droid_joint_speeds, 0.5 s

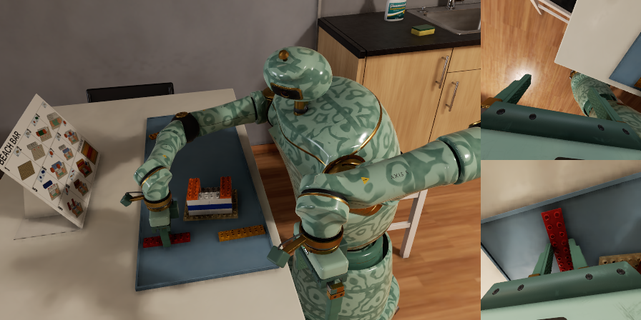R joints 109 3 -83 74 -135 118 40, 592 34 21, -1 0 -100, -16 -99 0, 31. L joints 53 141 -23 126 163 -94 35, 352 433 194, 0 0 -100, 0 -100 0, 110. Torso joints 98. Base. Camera 590 838 792, -22 -80 -56, -95 29 -5

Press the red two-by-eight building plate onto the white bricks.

[0.27, 0.27, 0.12, 0.54, 0.14, 0.31, 0.23, 0.81, 0.00, 0.00, 0.00, 0.00, 0.00, 0.00, 0.00, 0.00, 0.000, 0.000, 0.000, 0.000]
